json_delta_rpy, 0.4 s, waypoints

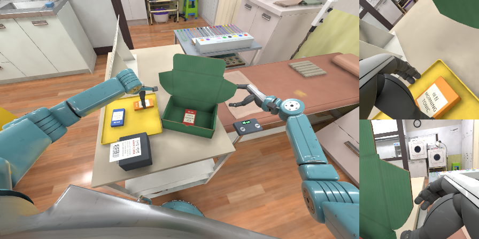R 625 -126 119, 3 82 -57, 94 17 29, 53, tips 15 13 124, 21 81 125, 4 81 126. L 588 301 57, 0 0 -100, -90 -43 0, 88, tips 15 5 124, 21 -98 125, 4 -98 125. Base. Head 12 54. Camera 147 15 553, 57 12 -81, 21 -98 0

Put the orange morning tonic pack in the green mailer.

{"right": {"position": {"x": -0.1, "y": 0.0, "z": 0.1}, "rotation": {"roll": -0.7, "pitch": -0.1, "yaw": 0.4}, "thumb": {"thumb_x": 0.1, "thumb_y": 0.8, "thumb_z": -0.2}, "index": {"index_x": 0.0, "index_y": -0.2, "index_z": 0.0}, "middle": {"middle_x": 0.0, "middle_y": -0.2, "middle_z": 0.0}}, "left": {"position": {"x": -1.2, "y": 5.9, "z": -34.0}, "rotation": {"roll": -0.1, "pitch": 0.5, "yaw": 2.7}, "grip": 0.77, "thumb": {"thumb_x": 0.2, "thumb_y": -7.7, "thumb_z": 0.2}, "index": {"index_x": -0.1, "index_y": 9.0, "index_z": 0.1}, "middle": {"middle_x": 0.0, "middle_y": 8.5, "middle_z": 0.0}}, "base": {"forward": -0.1, "left": 0.2, "turn_left": 0.0}, "head": {"pan": -0.4, "tilt": 0.0}}
